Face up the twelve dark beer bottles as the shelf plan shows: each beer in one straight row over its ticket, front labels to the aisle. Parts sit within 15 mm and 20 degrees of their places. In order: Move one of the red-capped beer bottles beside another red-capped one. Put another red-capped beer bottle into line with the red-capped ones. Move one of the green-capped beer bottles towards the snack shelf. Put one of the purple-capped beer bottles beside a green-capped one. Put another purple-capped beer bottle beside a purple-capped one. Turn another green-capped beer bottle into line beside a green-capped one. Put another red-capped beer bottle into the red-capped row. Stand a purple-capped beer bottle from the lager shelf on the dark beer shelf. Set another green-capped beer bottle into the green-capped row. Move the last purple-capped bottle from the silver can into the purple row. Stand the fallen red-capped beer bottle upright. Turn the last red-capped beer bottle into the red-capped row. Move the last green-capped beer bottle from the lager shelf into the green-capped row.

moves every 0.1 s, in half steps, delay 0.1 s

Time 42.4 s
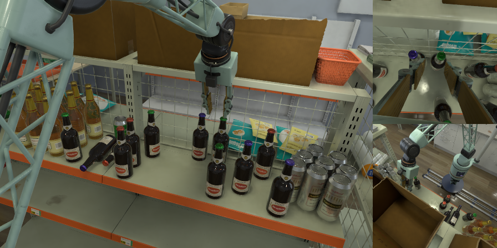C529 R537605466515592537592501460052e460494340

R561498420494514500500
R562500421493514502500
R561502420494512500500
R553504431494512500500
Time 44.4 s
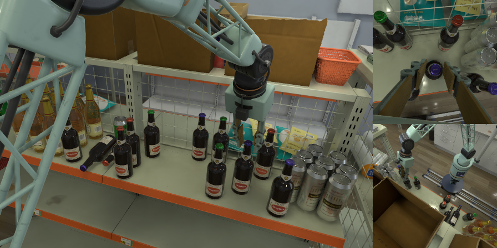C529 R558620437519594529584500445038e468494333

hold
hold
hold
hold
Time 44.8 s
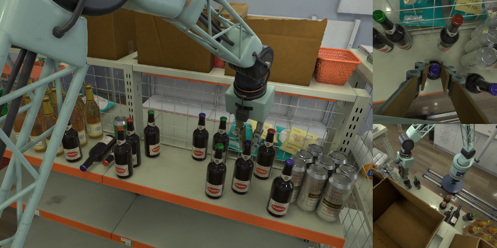C529 R558621437519594529584500445028e468494334

R493492508
R486482517
R475474528
R466474534
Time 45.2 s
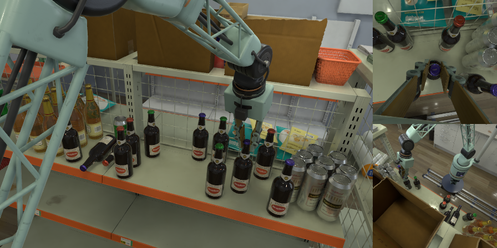C529 R557620438519594529584500445028e468494334

R453476542
R442482545500502500500
R430486549502502501500
R421494557502502501500
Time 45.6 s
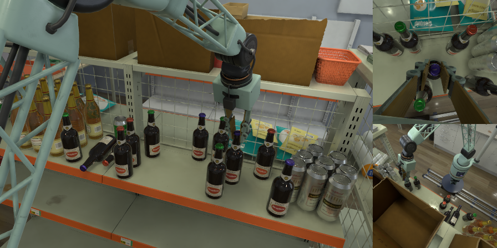C529 R547616448520594527583499444028e461494338

R416496555502502501500
R410494552501502503500
R417496545501502503500
R427496538501502503500
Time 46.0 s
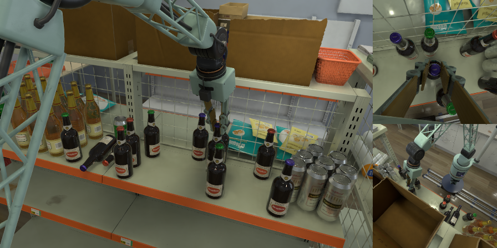C529 R530616459521594528582499442028e454493343

R440500531
R450502526
R463504518501500503500
R473506513
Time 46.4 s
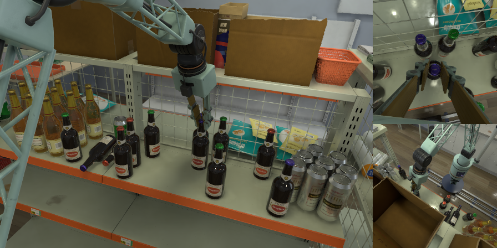C529 R519616465521594527581499441028e450493345

R486502506
hold
hold
hold
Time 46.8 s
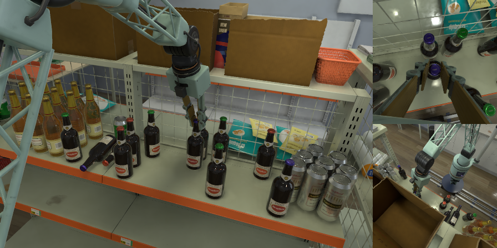C529 R515618467520594528581500441028e449494346

R501500503
R501502504500502500500
R502506507
R503504505
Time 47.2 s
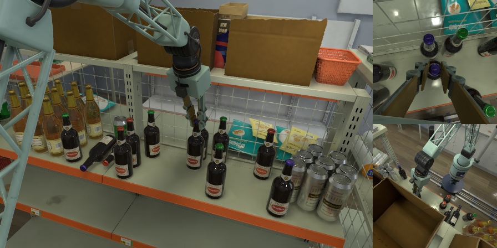C529 R516618468520594528581500441028e450494347

R503504505
R501504504
R501504503
R499508502501500498523
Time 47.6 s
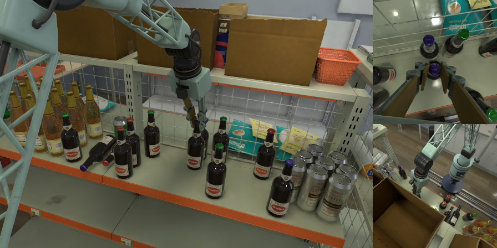C529 R516620469520594528581500441028e450495348

hold
hold
hold
hold
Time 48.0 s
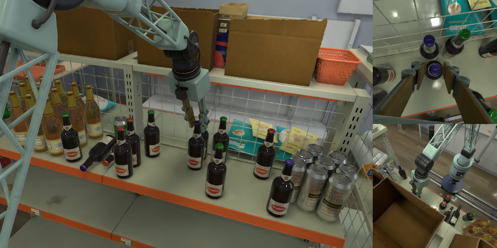C529 R516621470521594528581500441050e450495349

hold
hold
hold
R500484500
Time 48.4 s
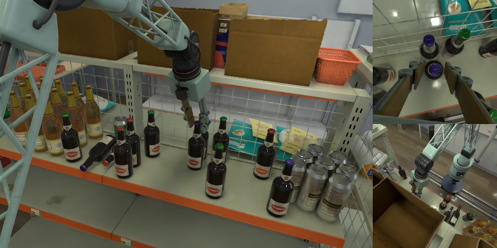C529 R516621470521594528581500441051e450495349

R500468500
R501448498500496500500
R498444499500490500500
R488448505500482500500
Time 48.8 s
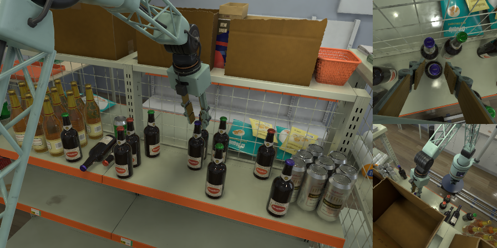C529 R516614469520594528582500442051e449493346

R474460511499478502500
R458476520499472502500
R442484524500468500500
R426492529500464500500
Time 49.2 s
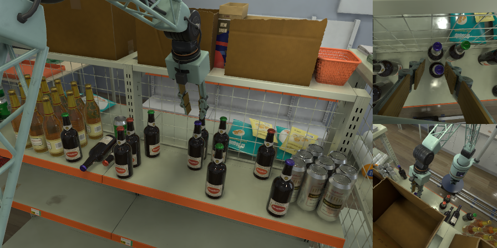C529 R510606472515594531590500457051e447492344

R411494535500464500500
R406498538501464503500
R405498537501464503500
R407500536501464503500
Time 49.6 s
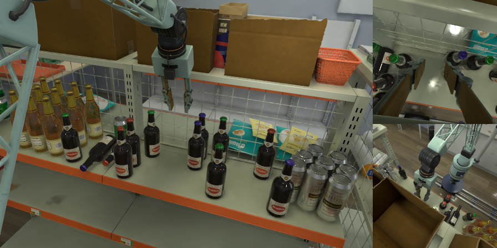C529 R492605479507594534598499481051e442492347

R408500538501466503500
R418502533501470503500
R433504527501474503500
R450508520501480504500
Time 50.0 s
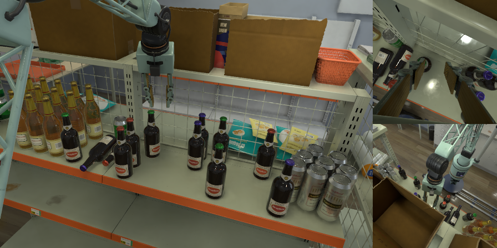C529 R476605486501594535600498502051e439493349

R464508514501484504500
R481506509
hold
hold
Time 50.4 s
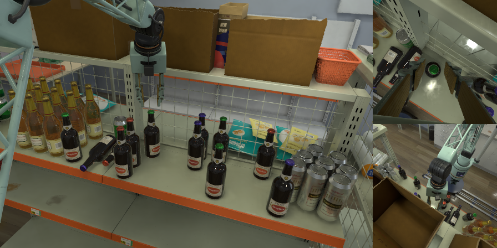C529 R468606490496594534599499513051e438494352

hold
R503520499
R502542501
R502558501
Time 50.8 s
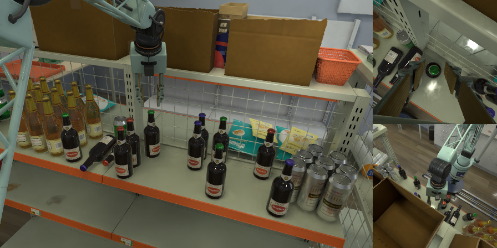C529 R468609489496594535599500513051e438495353

R500556500
R501544498
R500532500500500500460
R500516500500500500460
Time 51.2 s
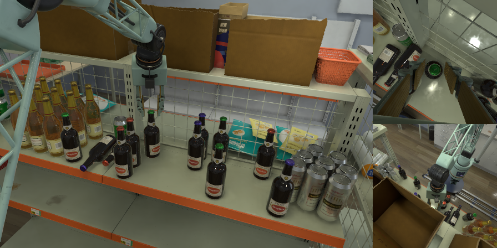C529 R469619490495594535599500513051e439497356

R501508498500500500460
R500504500500500500460
hold
hold
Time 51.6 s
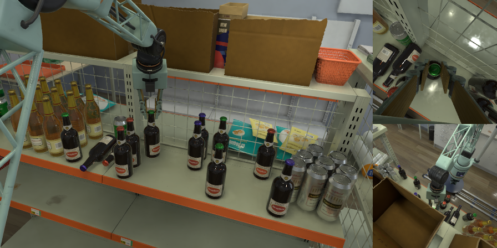C529 R469621490495594535599500513029e440497356

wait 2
R501490490
R505476478
R511448466500504500500
R518424457500508500500
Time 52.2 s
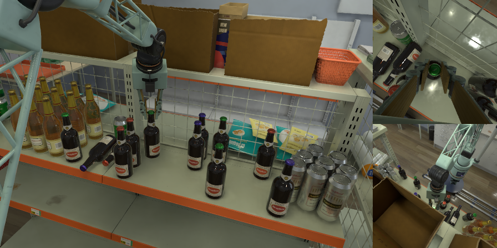C529 R469620488495594535599500513029e439496354

R526410445500512500500
R534408437501514498500
R546414428499518497500
R554424422498524499500
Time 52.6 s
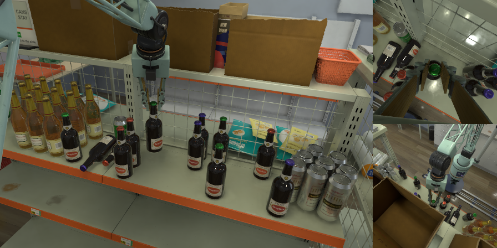C529 R475602475499593536600500504029e437487337

R564432424497526501500
R575438429498526499500
R582450438498526499500
R586462445499526497500
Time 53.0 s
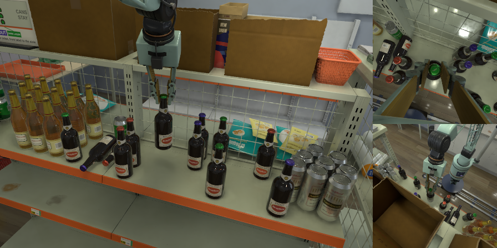C529 R486590462503593535599501488029e437483327

R591472451499526497500
R592480460499526497500
R596486474499526497500
R597490486499526497500
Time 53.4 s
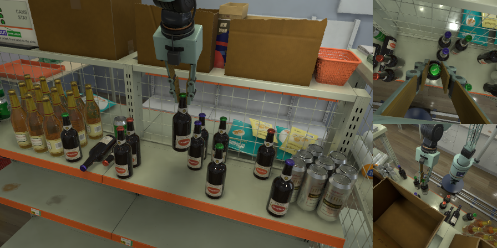C529 R506585450510594533595501468029e441483322

R592496506501526498500
R588498519501526498500
R577498528501526496500
R565504533501526496500
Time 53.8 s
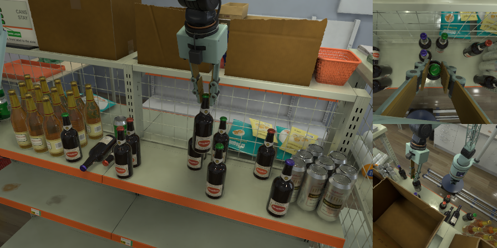C529 R525584451515594530588501452029e449487329

R551524537503526497500
R539546537503526497500
R526568531503526499500
R513578525501526498500
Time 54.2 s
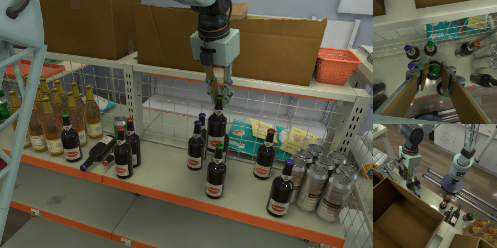C529 R534589457521594527579500439029e453490336

R507586513501526498500
R501588504501524498500
R498576499502522501500
R498560499501518503500
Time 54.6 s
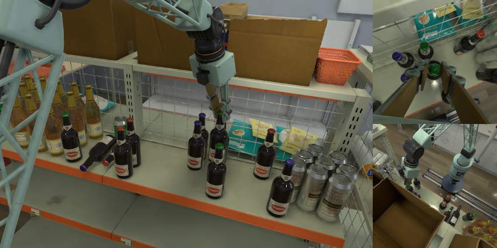C529 R536610460527593523565499424029e455495345

R498536499499514502500
R500522500498508499500
hold
R500498500500502500500
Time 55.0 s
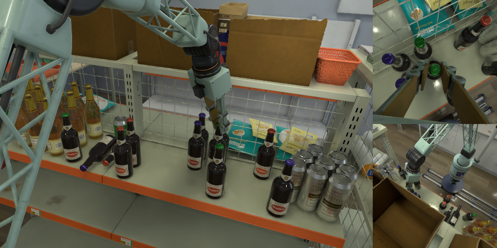C529 R536617461529594520558500419029e456496348

hold
hold
R499496497
hold
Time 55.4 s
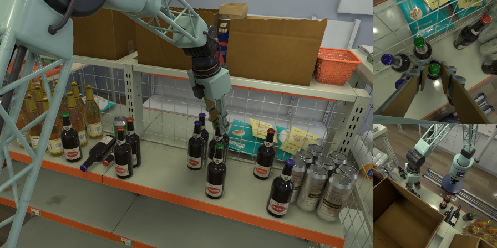C529 R536618461529594520557500418029e456497348

hold
R499498502
R501502504
R502506507
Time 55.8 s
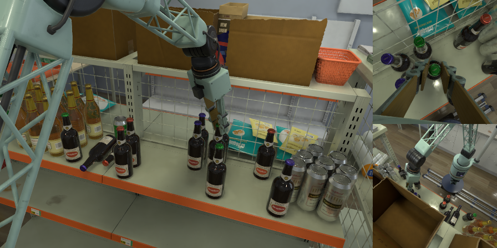C529 R536618461529594520557500418029e456497348

R503506505
R501504504
R501504504
R499504504
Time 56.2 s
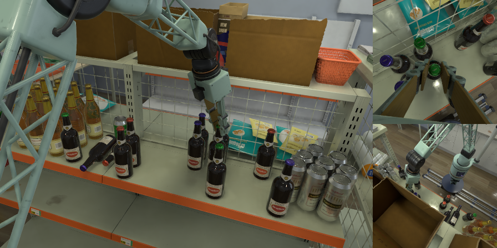C529 R537620462529594520557500418029e457498350

R499508502500500500522
hold
hold
hold
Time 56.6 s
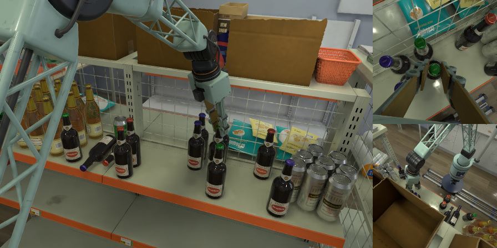C529 R537621463529594520557500418041e457498350

hold
hold
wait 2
R501486498
R501468498
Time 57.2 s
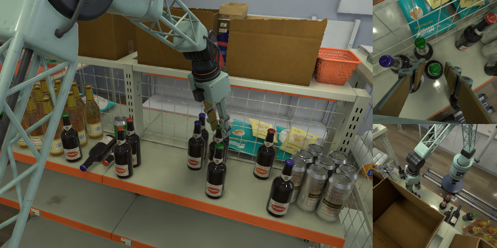C529 R537621463529594520557500418051e457498350

R500448500500496500500
R504442501500494500500
R517448499500490500500
R532460498501486498500
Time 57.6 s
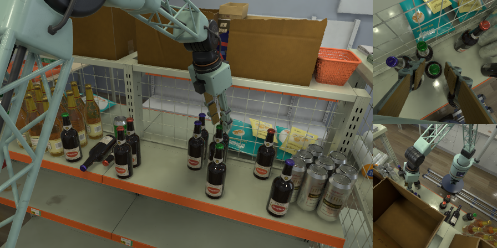C529 R537611462529593521560500420051e456496347

R553476498503482499500
R570484497503480497500
R594492494503478497500
R609496494505478497500
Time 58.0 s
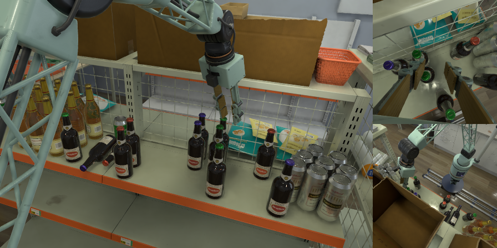C529 R549606461527593526570500428051e463498346

R618498493505478497500
R616500490506480495500
R600500494506482495500
R583504495506484495500
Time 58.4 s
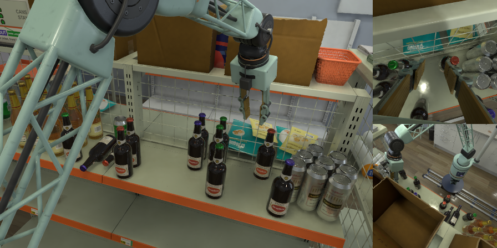C529 R569605460523592531579500439051e474502346

R562506496503488497500
R545508495503492497500
R525506500
hold
